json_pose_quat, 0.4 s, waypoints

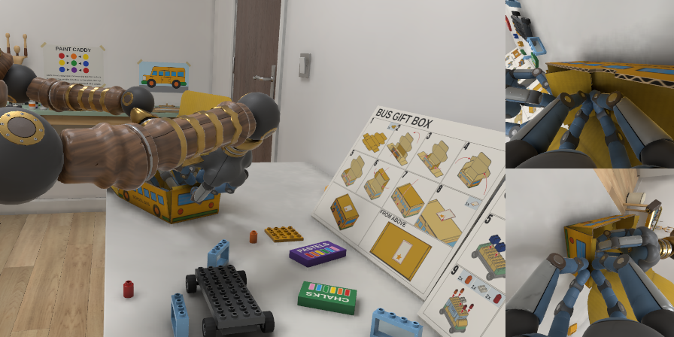R 656 -202 84, 1 77 -63, 59 51 63, 14, tips 0 -17 177, 18 2 177, 1 17 176, -14 0 175. L 649 -140 37, 14 -71 -69, -69 43 -58, 0, tips 0 11 181, 5 -1 177, -7 -7 178, -13 5 180. Base. Camera 190 -1131 371, 53 82 -23, 84 -53 6
{"right": {"position": [0.656, -0.202, 0.084], "rotation": [0.129, -0.283, -0.859, -0.407], "gripper": 0.014, "thumb": [0.000, -0.017, 0.177], "index": [0.018, 0.002, 0.177], "middle": [0.001, 0.017, 0.176], "ring": [-0.014, 0.000, 0.175]}, "left": {"position": [0.649, -0.140, 0.037], "rotation": [0.088, 0.372, -0.841, 0.384], "gripper": 0.000, "thumb": [0.000, 0.011, 0.181], "index": [0.005, -0.001, 0.177], "middle": [-0.007, -0.007, 0.178], "ring": [-0.013, 0.005, 0.180]}, "base": [0.000, 0.000, 0.000]}

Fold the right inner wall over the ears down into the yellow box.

{"right": {"position": [0.656, -0.202, 0.082], "rotation": [0.129, -0.284, -0.860, -0.405], "gripper": 0.013, "thumb": [0.000, -0.018, 0.177], "index": [0.016, 0.000, 0.176], "middle": [0.000, 0.016, 0.175], "ring": [-0.016, 0.000, 0.176]}, "left": {"position": [0.649, -0.145, 0.033], "thumb": [0.000, -0.008, 0.170], "index": [-0.014, 0.000, 0.165], "middle": [0.000, 0.015, 0.165], "ring": [0.011, 0.000, 0.165]}}
